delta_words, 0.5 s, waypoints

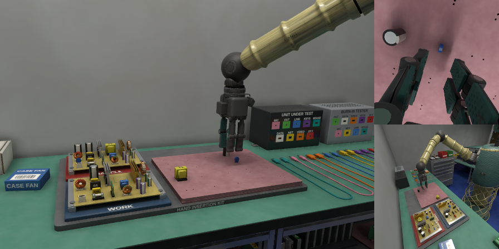R 141 269 897, -1 100 0, 35 0 -94, 35. Camera 359, 1 23 97, 100 -3 0

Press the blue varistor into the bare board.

R right 9 down 19 away 4 tipaway 0
